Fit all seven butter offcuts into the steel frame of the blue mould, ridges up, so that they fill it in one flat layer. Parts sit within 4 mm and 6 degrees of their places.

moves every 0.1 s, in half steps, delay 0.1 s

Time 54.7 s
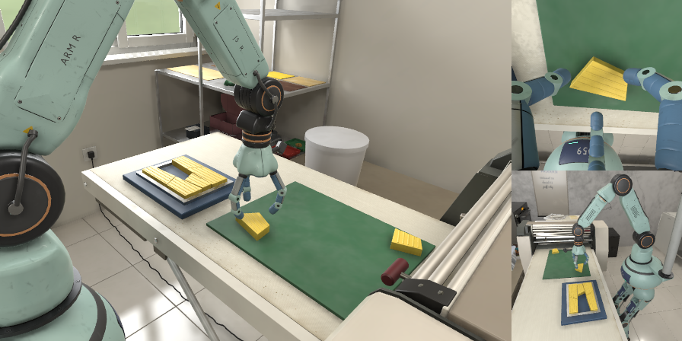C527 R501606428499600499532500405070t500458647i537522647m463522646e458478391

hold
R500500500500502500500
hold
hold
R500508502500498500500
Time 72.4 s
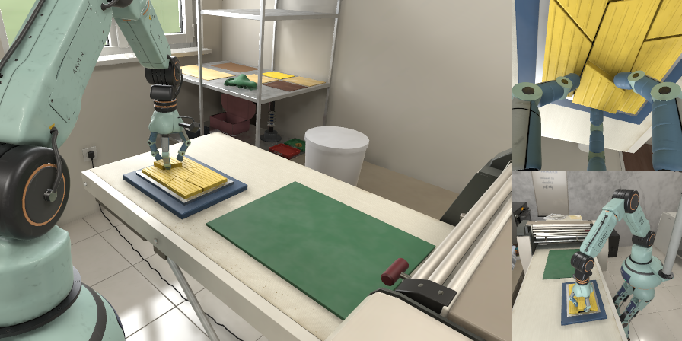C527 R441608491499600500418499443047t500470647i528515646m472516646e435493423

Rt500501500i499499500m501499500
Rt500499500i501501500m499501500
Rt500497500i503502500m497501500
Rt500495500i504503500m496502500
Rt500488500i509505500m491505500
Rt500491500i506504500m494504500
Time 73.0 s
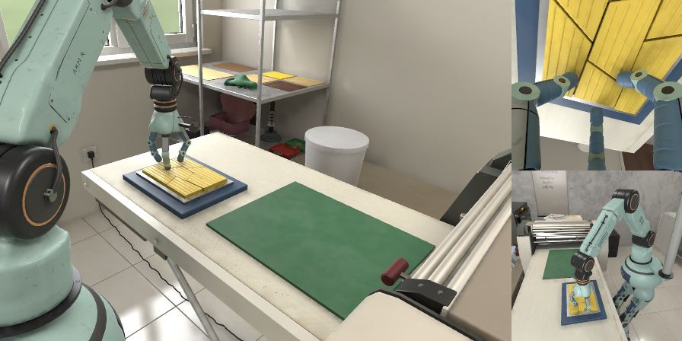C527 R441608491499600500418499443055t500466647i531518646m469518647e434493423

hold
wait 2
R500498500
R500486500
R502468498
R515440489
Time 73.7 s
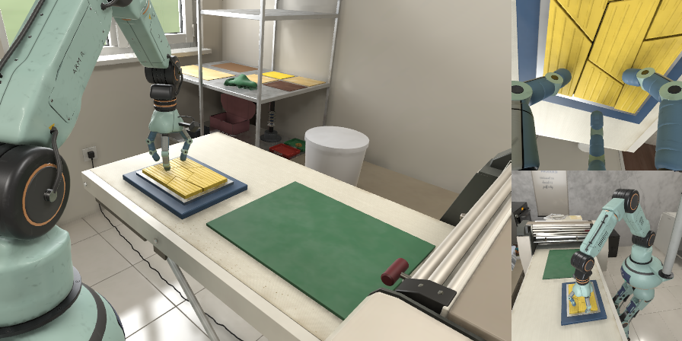C527 R441607491499600500418499443068t500458647i536521646m464521647e434492423

R530416476
R551402458
R568400447
R577400442
R575406442
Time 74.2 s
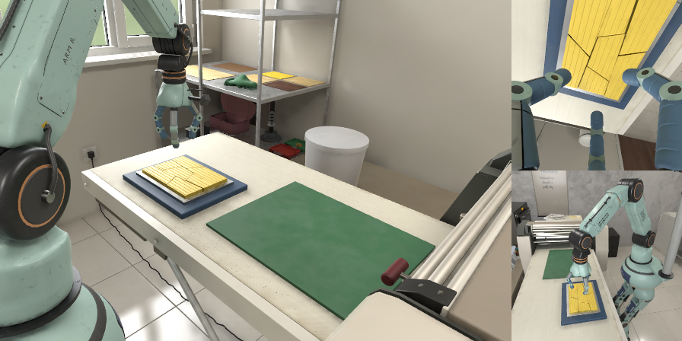C527 R452585483499600500418499443068t500458647i536521646m464521647e437481409

R558432454
R541456469
R521480486
hold
R500500500
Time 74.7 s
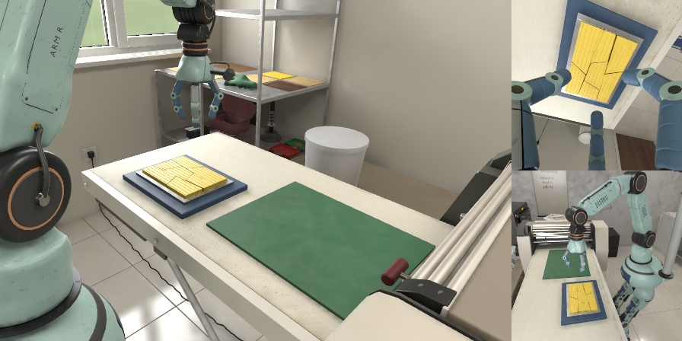C527 R465569473499600500418499443068t500458647i536521646m464521647e439474397

hold
hold
hold
hold
hold
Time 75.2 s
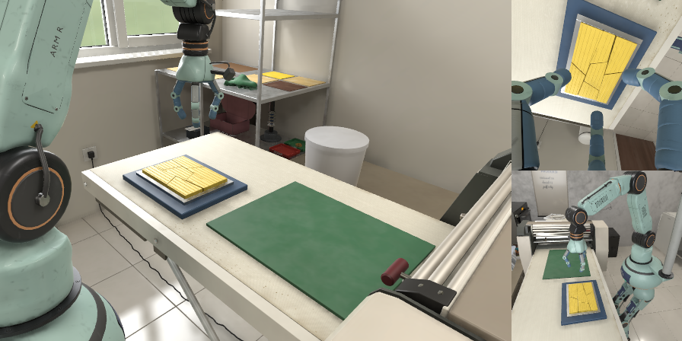C527 R465569473499600500418499443068t500458647i536521646m464521647e439474397

hold
hold
hold
hold
hold
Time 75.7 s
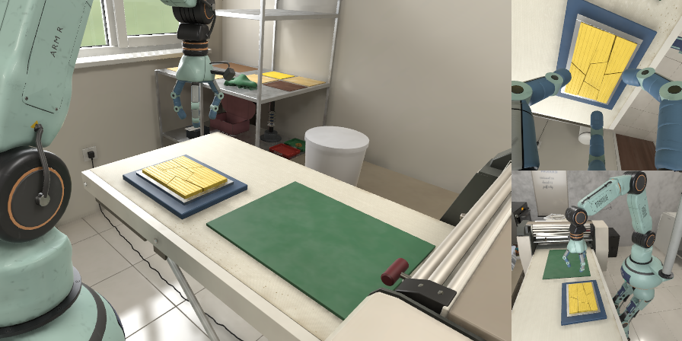C527 R465569473499600500418499443068t500458647i536521646m464521647e439474397

done
